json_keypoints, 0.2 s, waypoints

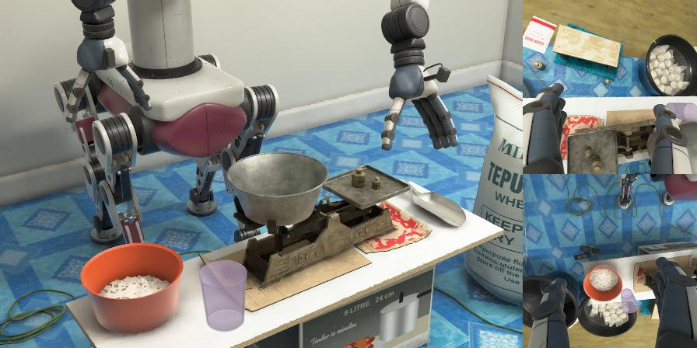R 415 -281 630, -3 0 -100, 0 100 0, 126, tips 0 -75 145, 23 74 147, 0 74 147, -23 74 147. L 763 221 562, 45 -19 -87, -2 -98 20, 126, tips 0 76 145, 23 -74 147, 0 -74 147, -23 -74 147. Camera 1768 -693 1145, -78 44 -44, 50 87 -3
{"right": {"points": [418.4, -281.7, 750.0, 414.7, -354.3, 629.8, 414.5, -208.2, 630.3], "thumb": [0.0, -75.3, 145.1], "index": [23.0, 73.6, 146.7], "middle": [0.0, 73.6, 146.7], "ring": [-23.0, 73.6, 146.7]}, "left": {"points": [709.0, 243.7, 666.3, 761.7, 149.9, 576.0, 765.2, 293.1, 547.4], "thumb": [0.0, 75.7, 144.9], "index": [23.0, -74.1, 146.5], "middle": [0.0, -74.1, 146.5], "ring": [-23.0, -74.1, 146.5]}}

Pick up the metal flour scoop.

{"right": {"points": [419.1, -281.6, 749.6, 415.3, -354.3, 629.5, 415.2, -208.2, 629.9]}, "left": {"points": [692.8, 306.0, 635.0, 738.2, 225.5, 529.1, 733.1, 371.1, 517.2]}}
